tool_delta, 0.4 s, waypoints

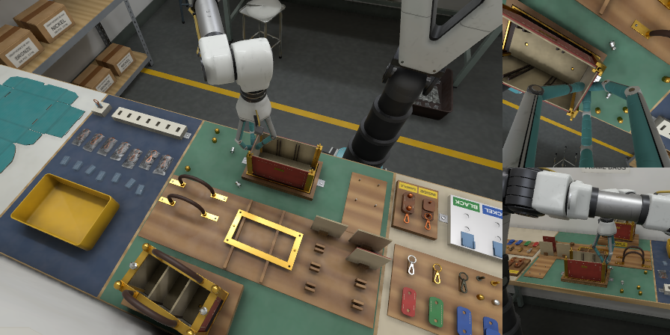R -14 644 463, -2 100 1, -93 -2 36, 1, tips 0 -9 199, 6 3 198, -4 3 199. Base. Camera 740, -3 86 52, 100 4 0

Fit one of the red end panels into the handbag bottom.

R500500501500499500505t500497500i503502500m497502500 B500500500
